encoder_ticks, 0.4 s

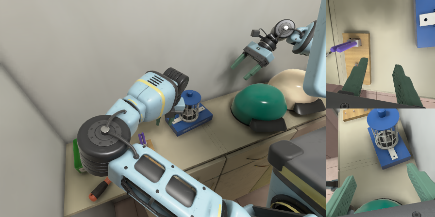R joints 114 39 -84 81 -53 69 -51, 561 -106 253, 0 72 -70, 100 0 0, 80. L joints 130 43 -112 103 94 -88 43, 502 270 150, 8 20 -98, -21 -95 -22, 40. Torso joints 469. Base. Camera 56 400 690, 68 -20 -71, -34 -94 -6
3347,2488,1095,2965,1447,2838,1470,80,3531,2541,776,3216,3112,1050,2540,40,469,0,0,2048

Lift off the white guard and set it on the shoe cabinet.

3348,2488,1096,2964,1448,2839,1470,80,3541,2464,828,3136,3152,1038,1967,40,469,0,0,2048
